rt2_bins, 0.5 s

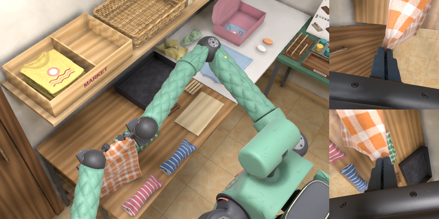R 605 164 1202, 50 -7 -86, 86 -12 50, 2. L 637 397 1203, 50 -7 -87, -86 12 -50, 2. Base. Camera -25 700 2474, 39 -46 -80, -73 -68 4

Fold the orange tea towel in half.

0 160 123 102 128 128 128 253 160 124 102 128 128 128 251 128 128 128
